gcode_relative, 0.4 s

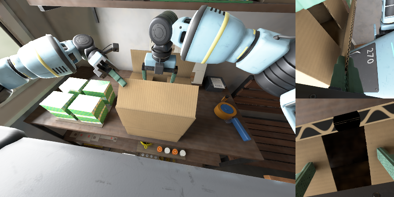R 512 17 286, 5 0 -100, -1 -100 -1, 110. L 421 143 336, -47 -80 -36, -62 1 78, 3. Base. Head 9 50. Camera 160 12 584, 63 10 -77, 15 -99 0

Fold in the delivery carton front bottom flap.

T1 G91 G1 X0.0 Y0.0 Z0.0 A0.0 B0.0 C0.0 S110.0
T2 G91 G1 X0.0 Y0.0 Z0.1 A0.1 B-0.3 C0.0 S14.0
